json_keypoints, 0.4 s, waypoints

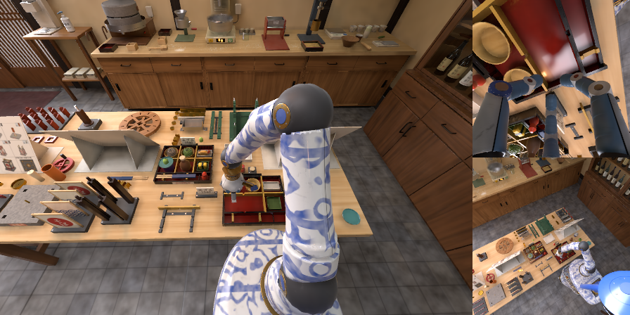R 406 151 107, 2 -1 -100, -54 84 -2, 30, tips 0 -23 146, 20 11 147, -20 11 146. Base. Camera 16 149 825, 63 -2 -77, -3 -100 0
{"arm": {"points": [403.3, 152.3, 226.6, 419.2, 130.2, 107.0, 392.1, 172.4, 106.2], "thumb": [0.0, -22.8, 146.4], "index": [20.2, 11.4, 146.7], "middle": [-20.2, 11.3, 146.5]}, "base": [0.0, 0.0, 0.000]}

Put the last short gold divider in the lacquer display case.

{"arm": {"points": [397.6, 271.4, 224.6, 421.6, 258.8, 105.0, 376.9, 281.9, 104.2], "index": [20.4, 11.4, 146.6], "middle": [-20.4, 11.3, 146.4]}, "base": [0.2, 0.6, 0.000]}
